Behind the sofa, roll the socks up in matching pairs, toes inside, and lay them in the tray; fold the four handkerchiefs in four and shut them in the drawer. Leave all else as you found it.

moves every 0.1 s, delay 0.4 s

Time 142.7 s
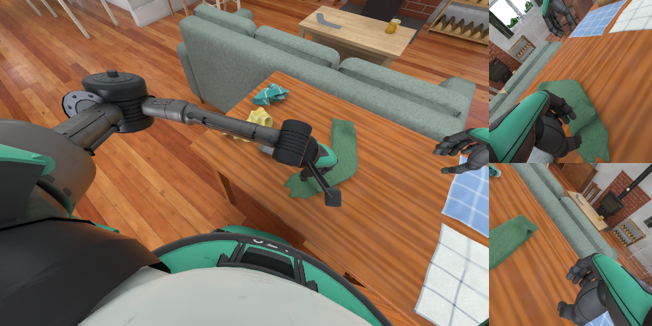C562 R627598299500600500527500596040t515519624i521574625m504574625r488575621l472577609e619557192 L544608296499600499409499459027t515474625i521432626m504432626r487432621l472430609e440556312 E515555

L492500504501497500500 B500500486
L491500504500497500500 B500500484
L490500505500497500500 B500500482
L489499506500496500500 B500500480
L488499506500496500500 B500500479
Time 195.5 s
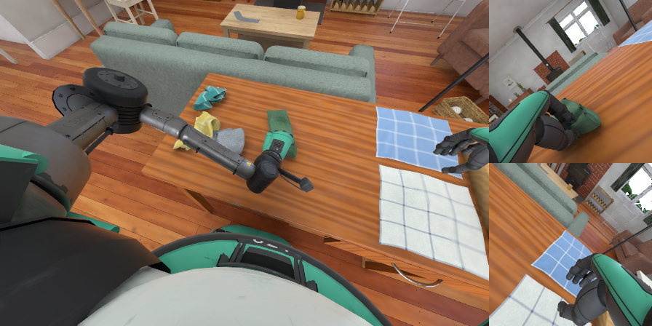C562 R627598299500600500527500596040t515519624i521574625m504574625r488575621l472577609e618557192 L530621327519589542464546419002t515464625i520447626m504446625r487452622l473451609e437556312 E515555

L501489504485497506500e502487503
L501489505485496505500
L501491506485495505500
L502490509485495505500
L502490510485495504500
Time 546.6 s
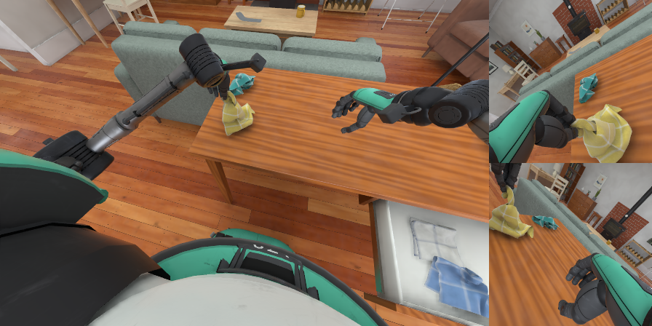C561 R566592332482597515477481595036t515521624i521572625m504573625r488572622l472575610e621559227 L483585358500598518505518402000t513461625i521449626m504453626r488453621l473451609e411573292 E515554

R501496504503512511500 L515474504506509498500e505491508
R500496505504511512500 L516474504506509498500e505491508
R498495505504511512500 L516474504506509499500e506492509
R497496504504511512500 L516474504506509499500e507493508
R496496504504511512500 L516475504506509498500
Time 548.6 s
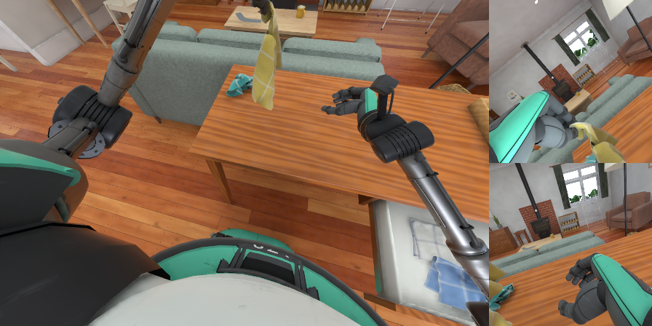C561 R560584342451558565573487567036t515521624i521572625m504573625r488572622l472575610e600588221 L511538369522587545461550423000t513461625i521450626m504453626r488453621l473451609e426560308 E515554

L501497500
hold
hold
hold
hold
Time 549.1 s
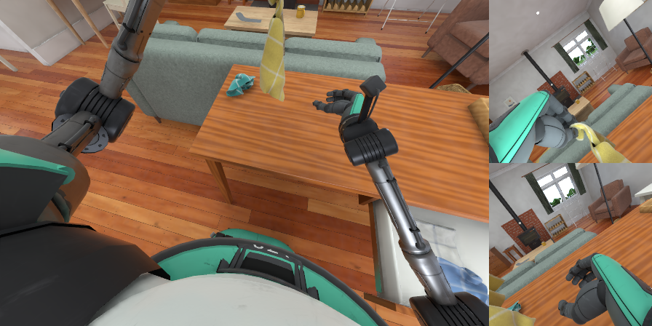C561 R555583344454542578586499551036t515521624i521572625m504573625r488572622l472575610e586597222 L514531371527584547459554427000t513461625i521450626m504453626r488453621l473451609e428557309 E515554

hold
hold
hold
hold
hold
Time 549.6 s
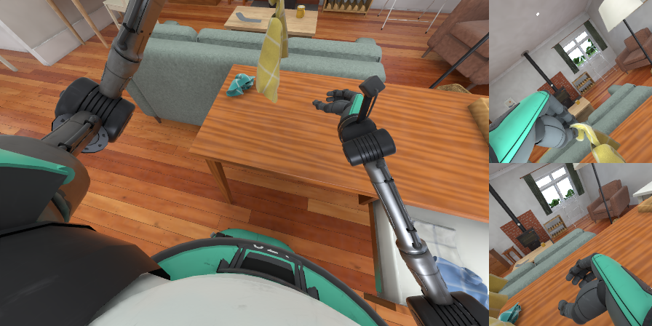C561 R555583344455542579587500550036t515521624i521572625m504573625r488572622l472575610e586597222 L515531371527584548458555427000t513461625i521450626m504453626r488453621l473451609e428557309 E515554

hold
hold
hold
hold
hold
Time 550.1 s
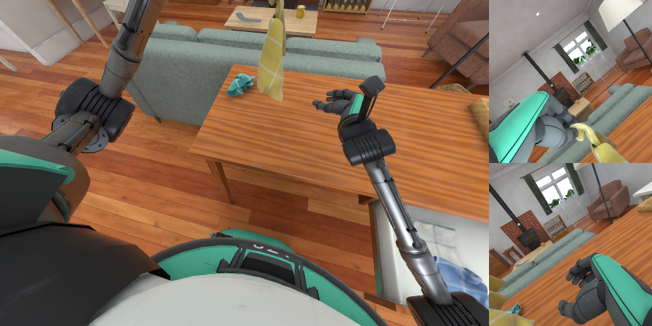C561 R555583344455542579587500550036t515521624i521572625m504573625r488572622l472575610e586597222 L514531371527584548458555427000t513461625i521450626m504453626r488453621l473451609e428558309 E515554

hold
hold
hold
hold
hold
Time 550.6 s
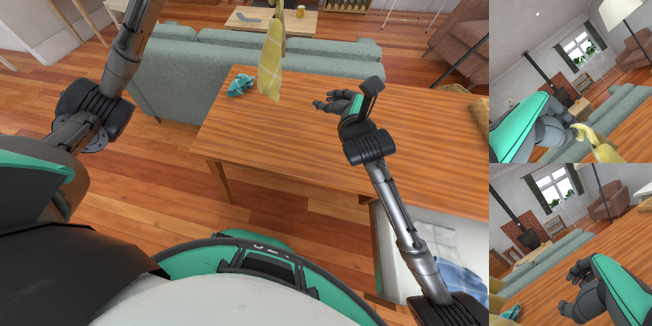C561 R555583344455542579587500550036t515521624i521572625m504573625r488572622l472575610e586597222 L514531371527584548458555427000t513461625i521450626m504453626r488453621l473451609e428558309 E515554

hold
R502490515500493500500
R504480530500487501500
R503476536501484501500
R499478535501484501500
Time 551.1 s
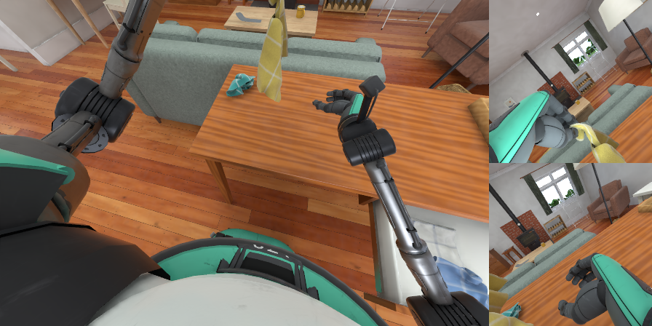C561 R555583344455542579587500550036t515521624i521572625m504573625r488572622l472575610e586597222 L514531371527584548458555427000t513461625i521450626m504453626r488453621l473451609e428557309 E515554

R495481533501485501500e519475534
R492483532501485501500e515475533
R488486532501486501500
R482488532501487501500
R474491531501488501500
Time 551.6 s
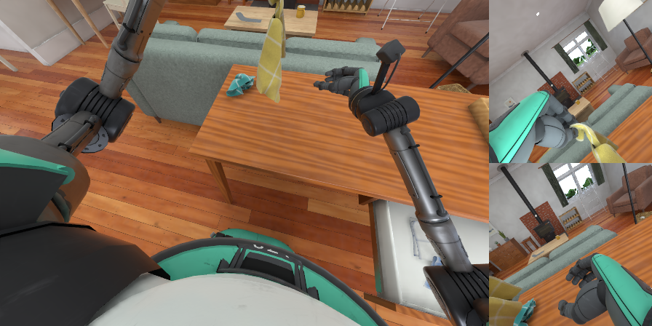C561 R554576356441541569576500565036t515521624i521572625m504573625r488572622l472575610e594589235 L514531371527584548458555427000t513461625i521450626m504453626r488453621l473451609e428557309 E515554

R471493529501489501500
R480495518
R493497507500498500500
hold
R500499499
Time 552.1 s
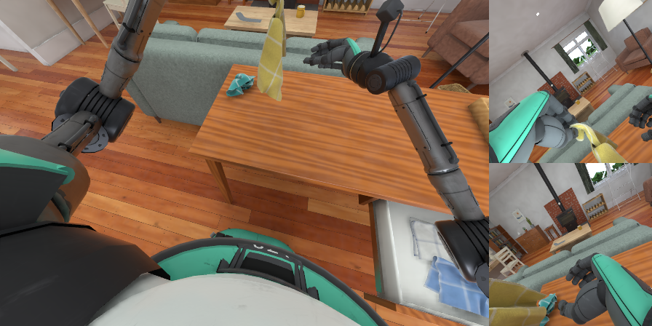C561 R544568374423538550555500584036t515521624i521572625m504573625r488572622l472575610e596578253 L514531371527584548458555427000t513461625i521450626m504453626r488453621l473451609e428557309 E515554

hold
R499500500
R499500500
R499500500
hold
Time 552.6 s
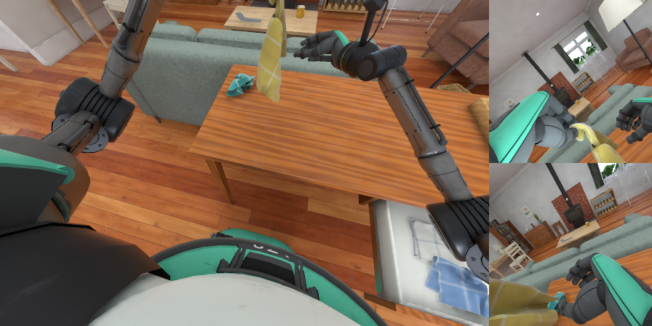C561 R539567379420538546549500587036t515521624i521572625m504573625r488572622l472575610e593576258 L514531371527584548458555427000t513461625i521450626m504453626r488453621l473451609e428557309 E515554

hold
hold
hold
hold
hold
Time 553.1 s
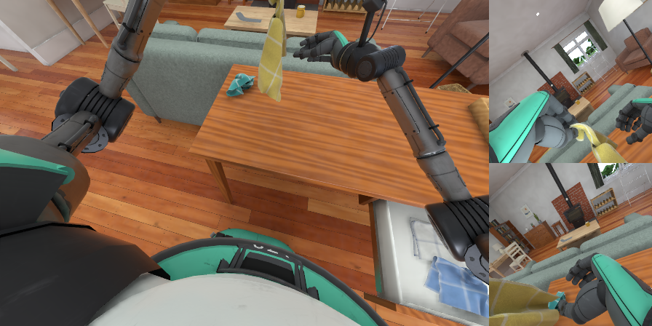C561 R539567379420538546550500587036t515521624i521572625m504573625r488572622l472575610e593576258 L514531371527584548458555427000t513461625i521450626m504453626r488453621l473451609e428557309 E515554

hold
R494500501t500504500i500496500m500495500r500496500l500496500
R489500503i500498500m500498500
R487500503t500501500m500498500r500498500l500499500
R487501503t500502500i500499500m500499500r500499500l500499500
R488502504t501509498i500495499m500496499
R488502505t500501500i500499500m500499500
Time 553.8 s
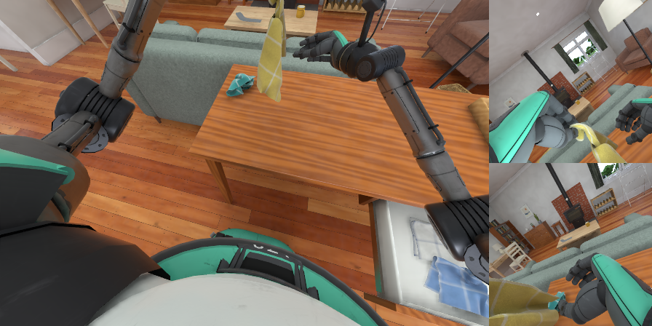C561 R538567379420538546550500587035t515522624i521571625m504572625r488572622l472574610e593576259 L514531371527584548458555427000t513461625i521450626m504453626r488453621l473451609e428557309 E515554

R489503505t501507498i500496499m500497499
R489504505t499496501i500501501m500501500
R490506506
R491506506
R494503504
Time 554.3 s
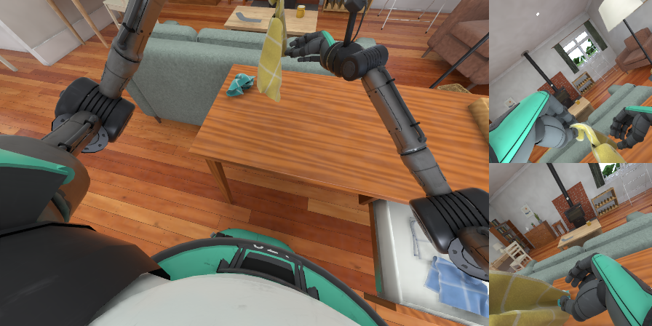C561 R531568381420538546549500587022t516529623i521567625m504567625r488569622l472571610e588577262 L514531371527584548458555427000t513461625i521450626m504453626r488453621l473451609e428557309 E515554

hold
R500500500
hold
hold
hold
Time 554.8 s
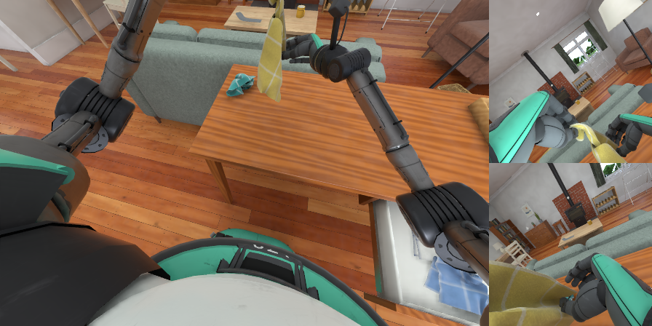C561 R527571384419538546549500587027t515526624i521568626m504568625r488569622l472571610e584578264 L514531371527584548458555427000t513461625i521450626m504453626r488453621l473451609e428557309 E515554

R501499500
hold
hold
hold
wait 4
R499500499t500501500i500497499m500499500r500498500l500498500
